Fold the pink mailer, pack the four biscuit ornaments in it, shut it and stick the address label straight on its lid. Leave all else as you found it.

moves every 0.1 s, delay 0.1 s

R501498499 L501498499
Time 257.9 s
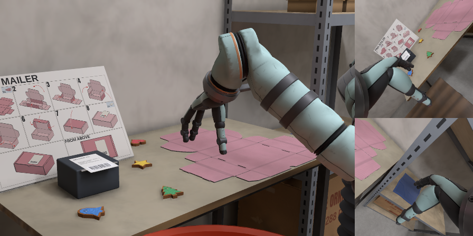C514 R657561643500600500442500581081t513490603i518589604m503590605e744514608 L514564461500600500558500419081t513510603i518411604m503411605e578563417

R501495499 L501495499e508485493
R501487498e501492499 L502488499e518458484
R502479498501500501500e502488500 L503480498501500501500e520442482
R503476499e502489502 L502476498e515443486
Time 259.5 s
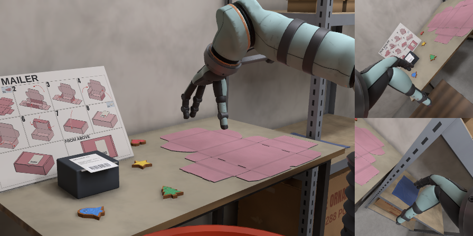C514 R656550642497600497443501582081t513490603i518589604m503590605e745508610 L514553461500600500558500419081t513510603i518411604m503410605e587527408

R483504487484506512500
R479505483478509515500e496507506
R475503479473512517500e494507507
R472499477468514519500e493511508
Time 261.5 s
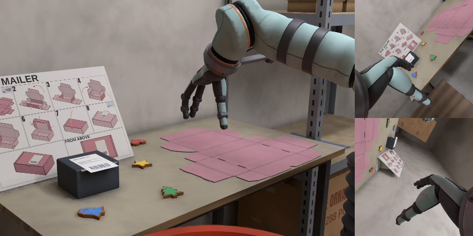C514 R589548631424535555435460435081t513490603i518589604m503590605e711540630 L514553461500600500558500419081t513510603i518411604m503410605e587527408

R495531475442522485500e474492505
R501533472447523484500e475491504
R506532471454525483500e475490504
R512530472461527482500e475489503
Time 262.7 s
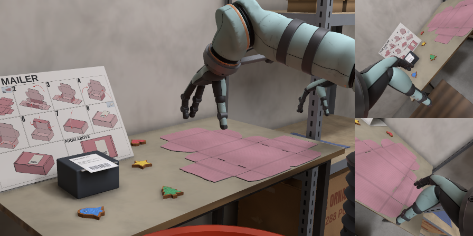C514 R606582602497599487440509580081t513490603i518589604m503590605e683528633 L514553461500600500558500419081t513510603i518411604m503410605e587527408

R515500497502511494500e490495498
R512499498503508495500e490495498
R509498499502506496500e493496499
R506499500501504498500
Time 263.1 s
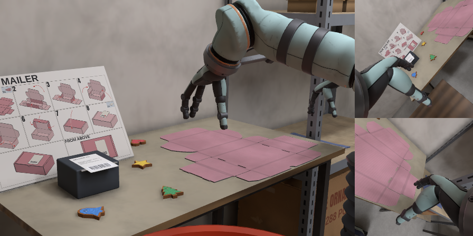C514 R612583601503599489453511588081t513490603i518589604m503590605e679525633 L514553461500600500558500419081t513510603i518411604m503410605e587527408

R504499500
hold
hold
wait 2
R501498500
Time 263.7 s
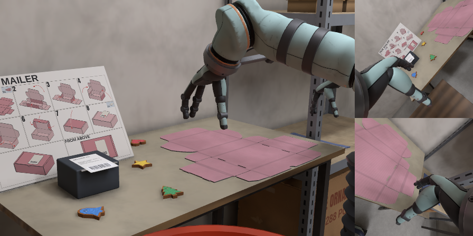C514 R613582601504599490457511589081t513490603i518589604m503590605e678524632 L514553461500600500558500419081t513510603i518411604m503410605e587527408

R502497500
hold
hold
hold
B500503504
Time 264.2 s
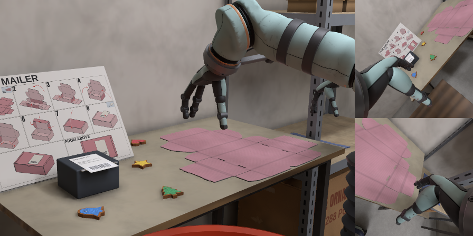C514 R614582601504599490457511589081t513490603i518589604m503590605e678524633 L514553461500600500558500419081t513510603i518411604m503410605e587527408

R501499499 B499514517
B499527533
R497498495501500499500 B498533542
B498530538
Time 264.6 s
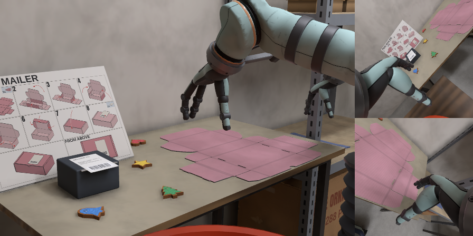C514 R605582596504599490452511587081t513490603i518589604m503590605e666524630 L513551451499600499562500422081t513510603i518411604m503410605e588527400

B499519524
hold
hold
hold
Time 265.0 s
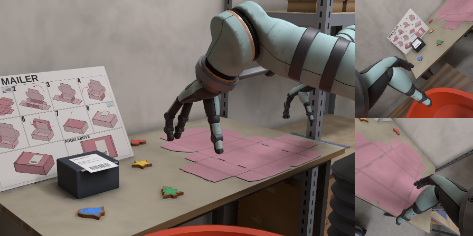C514 R590582583507599492445510583081t513490603i518589604m503590605e651524625 L508554432500600501568500427081t513510603i518411604m503410605e590527390

hold
hold
hold
hold
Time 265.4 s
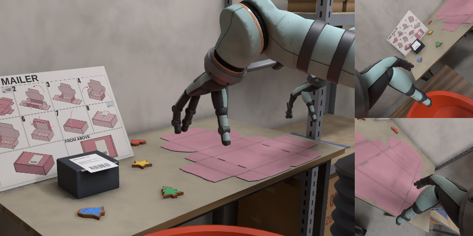C514 R591582586506599491446511583081t513490603i518589604m503590605e651524625 L510552434500600500568500427081t513510603i518411604m503410605e590527390

hold
hold
hold
L500500500
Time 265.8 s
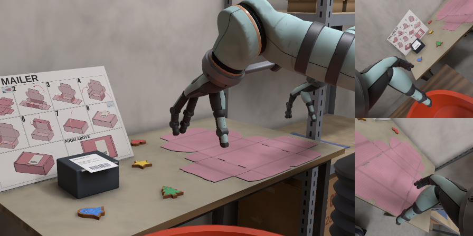C514 R591582585506599491445511583081t513490603i518589604m503590605e651524625 L510552434500600500568500427081t513510603i518411604m503410605e590527390

L500502502501501499500
L501506507501501498500e493507501
L502511514501502497500e491513501
L502515521501503496500e485516503
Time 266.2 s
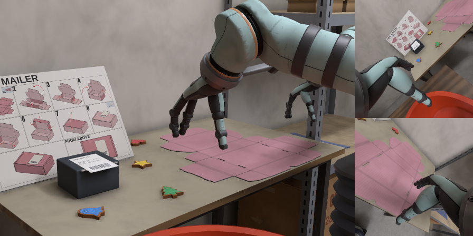C514 R591582585506599491445511583081t513490603i518589604m503590605e651524625 L510554435501600501567500426081t513510603i518411604m503410605e589529390

L502518527501505495500e479519505
L503520534501506494500e475523507
L504521540501507493500e471523509
L505521545500508494500e468525513
